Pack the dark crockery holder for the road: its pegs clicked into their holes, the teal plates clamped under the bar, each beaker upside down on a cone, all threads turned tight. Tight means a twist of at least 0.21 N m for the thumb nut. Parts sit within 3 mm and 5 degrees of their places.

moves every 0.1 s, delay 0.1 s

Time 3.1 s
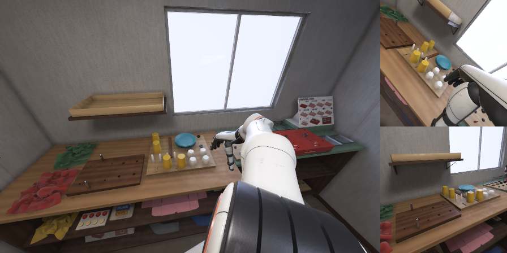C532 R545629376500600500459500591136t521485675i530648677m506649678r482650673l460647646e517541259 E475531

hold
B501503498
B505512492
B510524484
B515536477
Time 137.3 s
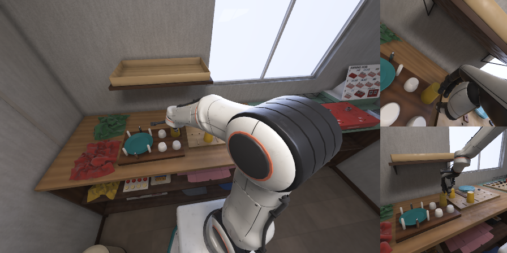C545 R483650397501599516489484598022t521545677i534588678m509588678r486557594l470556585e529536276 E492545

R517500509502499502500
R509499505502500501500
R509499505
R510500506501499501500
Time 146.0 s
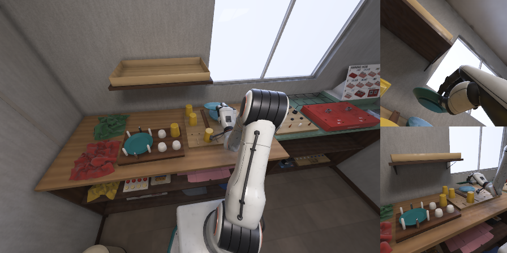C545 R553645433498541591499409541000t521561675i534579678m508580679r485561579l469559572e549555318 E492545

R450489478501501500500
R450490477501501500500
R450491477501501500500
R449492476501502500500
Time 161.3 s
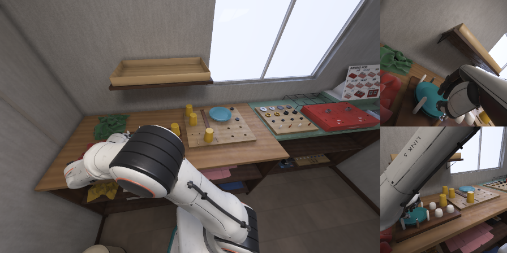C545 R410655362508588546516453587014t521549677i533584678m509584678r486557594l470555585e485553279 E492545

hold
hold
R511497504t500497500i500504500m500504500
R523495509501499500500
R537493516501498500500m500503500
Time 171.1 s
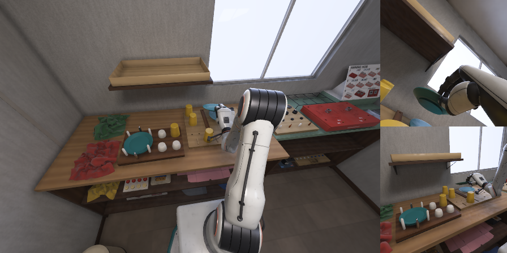C545 R550645430499542591500409542000t522560675i533580678m510578678r485561579l469560572e548555319 E492545

R450486477501501500500
R450488478500502500500
R449490478
R449491477501501500500
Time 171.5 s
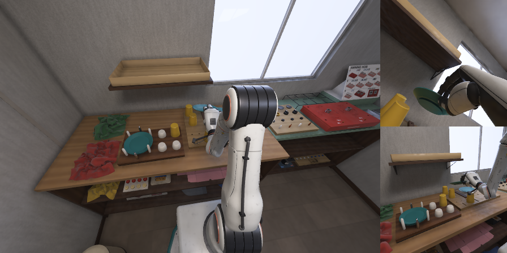C545 R528640421501542591501409542000t522560674i533580678m511578678r485561579l469560572e535549311 E492545

R450492478501502500500
R450493478
R449495477500501500500
R450496477501502500500
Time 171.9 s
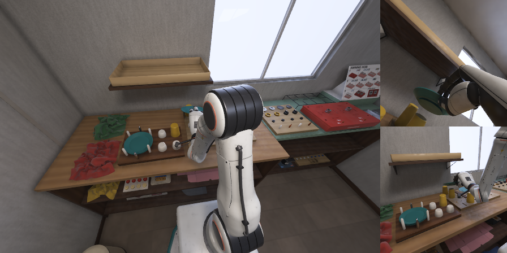C545 R506637412504542591503409542000t522560674i533579678m511578678r485561579l469560572e523545303 E492545

R450497477
R451499477500501500500
R451499477500501500500t502520492m497482490
R450500476500501499500
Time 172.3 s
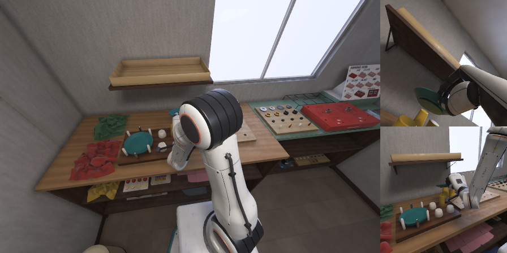C545 R485636402507542591504409541000t522560674i533580678m511578678r485561579l469560572e511545298 E492545

R451501476500501500500
R451503475501501500500
R451504474501501500500
R452504474500501500500
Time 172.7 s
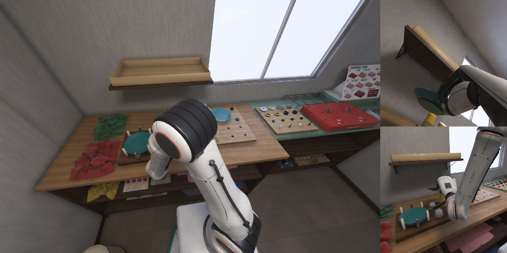C545 R463638392509541591505409541000t522560674i533579678m510578678r485561579l469560572e499548293 E492545

R452504474500501500500
R452504475500501500500
R452504475500501500500
R453503476500501500500
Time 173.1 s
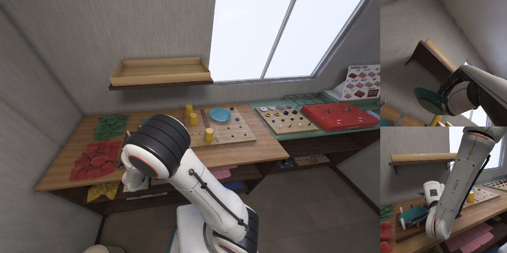C545 R442640381512541590506409541000t522560674i533579678m510578678r485561579l469560572e487554287 E492545

R452503475500501500500
R452503476500502500500
R452503477
R462503481500501500500t502519493m497482489
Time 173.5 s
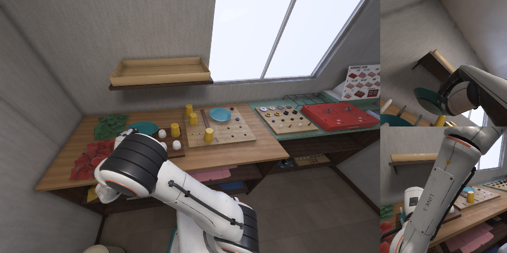C545 R421641371516541590507409540000t522560674i533580678m510578678r485561579l469560572e475562282 E492545

R474502486
R487501493
hold
hold
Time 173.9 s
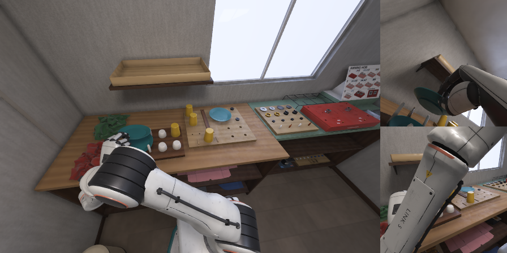C545 R411643366517541590507409541000t522560675i533579678m509578678r485561579l469560572e469568279 E492545

hold
hold
hold
R501498501501500500500
hold
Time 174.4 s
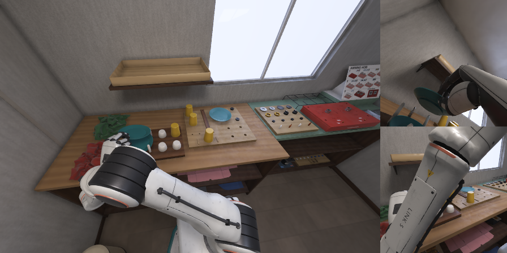C545 R411643366516541590507409541000t522560675i533579678m509578678r485561579l469560572e469568279 E492545

R502499501
hold
hold
hold
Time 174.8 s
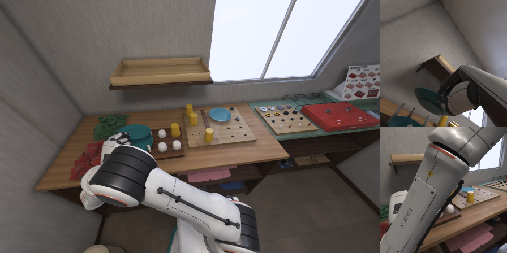C545 R411643366516541590507409540000t522560675i533579678m509578678r485561579l469560572e469568279 E492545

R500509498
R499520497
R499526498
R500524500
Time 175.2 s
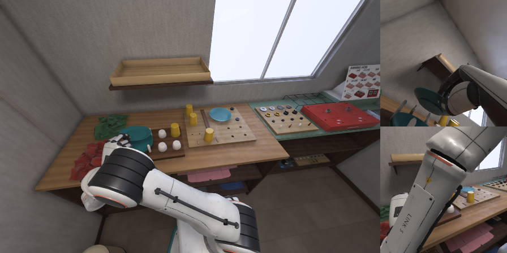C545 R411647366516541590507409540000t522560675i533579678m509578678r485561579l469560572e467571279 E492545

R501522501498500501500t502518493i497483493m498481488
R501517501495500502500
R501513500492500502500
R502510499491500501500
